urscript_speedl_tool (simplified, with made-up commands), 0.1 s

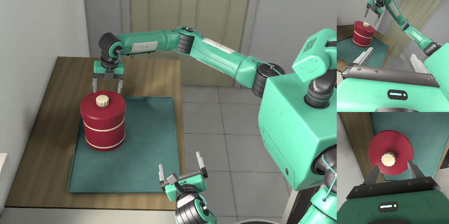R -201 1010 1289, -13 99 2, 98 12 14, 84. L 73 953 861, -12 8 99, 93 -34 15, 110. Base. Camera 2169, 2 66 75, 100 -4 0

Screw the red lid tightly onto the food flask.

right: speedl(in_tool([-0.021, 0.102, -0.058, 0.17, 0.01, -0.44]), a=5)
right: rq_move(61)
left: speedl(in_tool([0.000, 0.000, 0.000, 0.00, 0.00, 0.00]), a=5)
left: rq_move(0)
set_base([0.000, 0.000, 0.00])
